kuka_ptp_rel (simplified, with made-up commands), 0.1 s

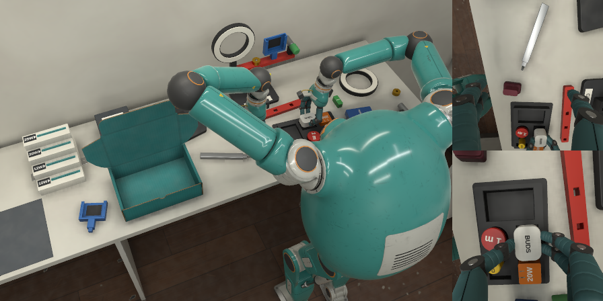R joints 85 48 -73 118 80 -76 94, 376 -40 54, 0 18 -98, 99 -10 -1, 37, tips 0 -27 145, 12 27 146, -12 27 146. L joints 132 74 -120 134 -78 59 69, 343 197 136, 1 0 -100, 99 -11 1, 126, tips 0 75 145, 12 -74 147, -12 -74 146. Torso joints 462. Base. Camera -480 643 1307, 54 -23 -81, -39 -92 0

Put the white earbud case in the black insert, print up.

R: PTP_REL {A1 -0.11, A2 -0.08, A3 -0.07, A4 -0.05, A5 -0.17, A6 0.06, A7 0.01}
R: GRIP(22.1)
